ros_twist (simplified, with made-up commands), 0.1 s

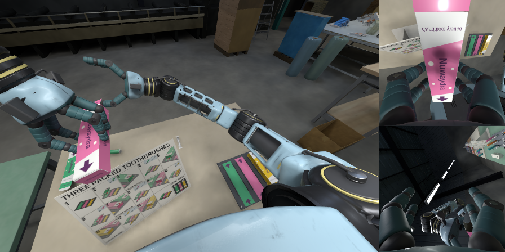R 525 119 1364, -1 96 29, -50 25 -83, 101, tips 19 -59 131, 19 58 131, -19 59 131, -19 -58 131. L 355 126 1332, -17 -27 -95, 2 -96 27, 46, tips 19 31 131, 19 -31 130, -19 -30 130, -19 32 131. Base. Head -20 50. Camera 127 -25 1567, 60 -22 -77, -34 -94 0

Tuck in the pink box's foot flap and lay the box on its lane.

right_twist: {linear: {x: 0.007, y: -0.001, z: -0.044}, angular: {x: -0.08, y: 0.63, z: 0.18}}
right_gripper: {position: 0.102}
right_thumb: {thumb_x: 0.000, thumb_y: 0.000, thumb_z: 0.000}
right_index: {index_x: 0.000, index_y: 0.000, index_z: 0.000}
right_middle: {middle_x: 0.000, middle_y: 0.009, middle_z: -0.008}
right_ring: {ring_x: 0.000, ring_y: 0.000, ring_z: 0.000}
left_twist: {linear: {x: 0.000, y: 0.000, z: 0.000}, angular: {x: 0.00, y: 0.00, z: 0.00}}
left_gripper: {position: 0.031}
left_thumb: {thumb_x: 0.000, thumb_y: 0.000, thumb_z: 0.000}
left_index: {index_x: 0.000, index_y: 0.000, index_z: 0.000}
left_middle: {middle_x: 0.000, middle_y: 0.000, middle_z: 0.000}
left_ring: {ring_x: 0.000, ring_y: 0.000, ring_z: 0.000}
cmd_vel: {linear: {x: 0.000, y: 0.000}, angular: {z: 0.00}}
head: {pan: 0.00, tilt: 0.00}
